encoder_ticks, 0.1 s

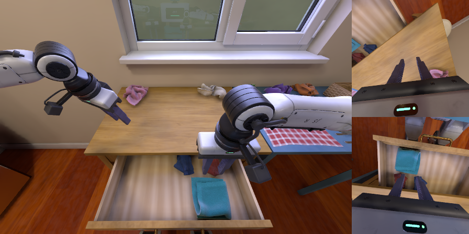R joints 84 38 -81 132 -90 97 -86, 307 -118 891, 0 0 -100, 0 100 0, 40. L joints 108 56 -102 114 90 -74 34, 484 212 941, 29 -13 -95, 42 91 1, 42. Torso joints 313. Base. Head 0 45. Camera 151 0 1284, 71 0 -71, 0 -100 0
2998,2479,1131,3548,1022,3156,1067,40,3273,2685,890,3351,3069,1211,2436,42,313,0,0,2048,2047,2560

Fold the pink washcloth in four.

2998,2479,1131,3547,1022,3156,1066,40,3266,2652,886,3323,3016,1215,2544,42,313,0,0,2048,2047,2560
